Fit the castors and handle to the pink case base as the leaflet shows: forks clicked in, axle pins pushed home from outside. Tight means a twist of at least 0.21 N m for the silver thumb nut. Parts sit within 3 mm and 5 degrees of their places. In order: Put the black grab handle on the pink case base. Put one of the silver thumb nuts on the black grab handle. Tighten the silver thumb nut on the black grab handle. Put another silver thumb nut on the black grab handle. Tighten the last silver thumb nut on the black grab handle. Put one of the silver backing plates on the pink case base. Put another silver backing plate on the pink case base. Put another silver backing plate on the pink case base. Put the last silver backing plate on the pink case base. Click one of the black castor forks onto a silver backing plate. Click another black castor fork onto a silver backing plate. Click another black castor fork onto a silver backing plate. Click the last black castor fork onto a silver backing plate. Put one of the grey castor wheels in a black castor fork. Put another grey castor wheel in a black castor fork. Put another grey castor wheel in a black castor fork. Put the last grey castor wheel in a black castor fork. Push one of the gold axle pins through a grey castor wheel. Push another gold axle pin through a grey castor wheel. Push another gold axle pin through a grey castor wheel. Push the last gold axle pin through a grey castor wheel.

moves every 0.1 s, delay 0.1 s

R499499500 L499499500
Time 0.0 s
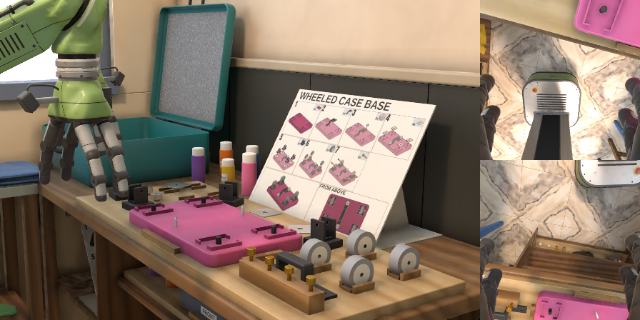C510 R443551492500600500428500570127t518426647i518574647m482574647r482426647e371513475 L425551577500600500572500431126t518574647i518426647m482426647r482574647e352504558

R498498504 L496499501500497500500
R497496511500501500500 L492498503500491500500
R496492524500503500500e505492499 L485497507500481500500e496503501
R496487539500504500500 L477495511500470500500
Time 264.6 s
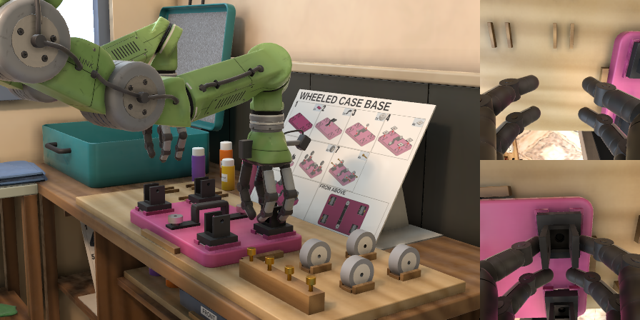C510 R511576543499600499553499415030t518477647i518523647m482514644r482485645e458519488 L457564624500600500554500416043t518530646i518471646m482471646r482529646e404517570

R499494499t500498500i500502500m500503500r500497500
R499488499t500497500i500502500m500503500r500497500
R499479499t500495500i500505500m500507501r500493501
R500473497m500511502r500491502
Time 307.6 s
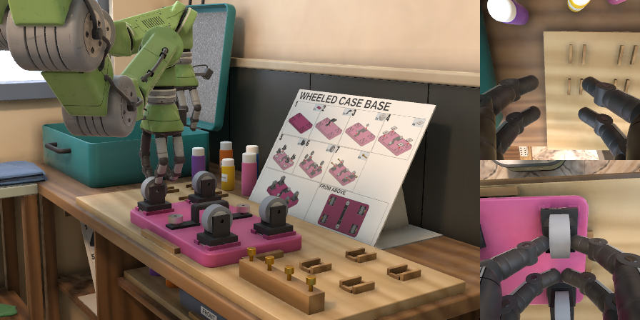C510 R460569586500600501447499585020t518483647i518518647m482508643r482493643e445525512 L462554668500600500554500416043t518530646i518471646m482471646r482529646e419497603

Rm500509503r500490503
Rm500509503r500490503
Rm500507502r500493502
R500498498m500505501r500496501
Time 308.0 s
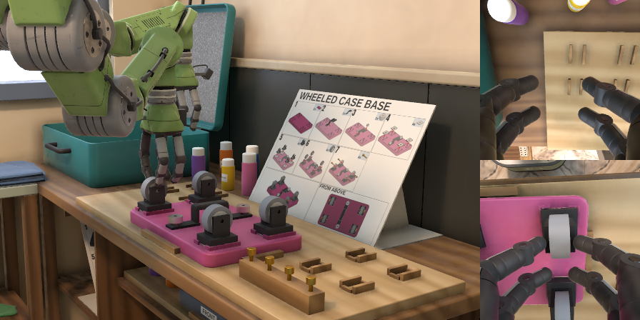C510 R460569586500600501447499585027t518479647i518522647m482517646r482482646e445525512 L462554668500600500554500416043t518530646i518471646m482471646r482529646e419497603

R500492498r500497501
R500484499
R499476499
R499471499
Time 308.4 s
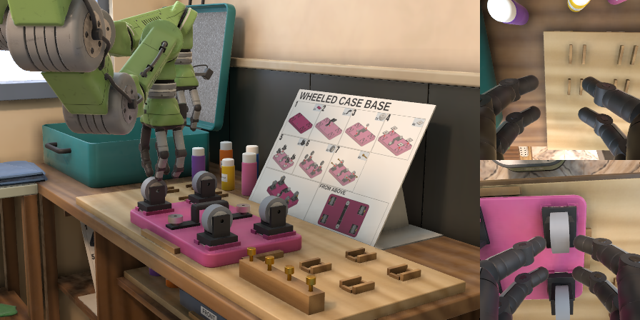C510 R460565586500600501447499585027t518479647i518522647m482521646r482479647e445524512 L462554668500600500554500416043t518530646i518471646m482471646r482529646e419497603

R499474499
R500481499
R500491498
hold
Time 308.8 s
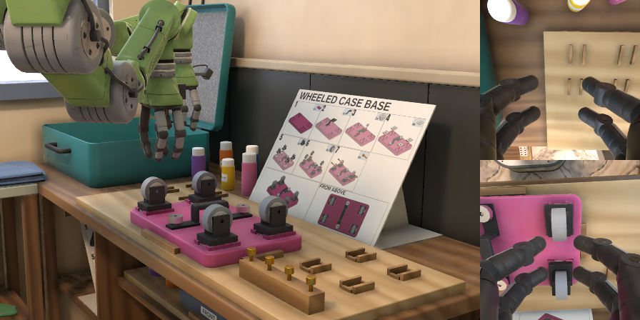C510 R460556586500600501447499585027t518479647i518522647m482521646r482479647e446520514 L462554668500600500554500416043t518530646i518471646m482471646r482529646e419497603

hold
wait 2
R499503498 L499503498
R499510498e500505499 L499510498e501509502
R500514498e500508499 L500514498e501513502
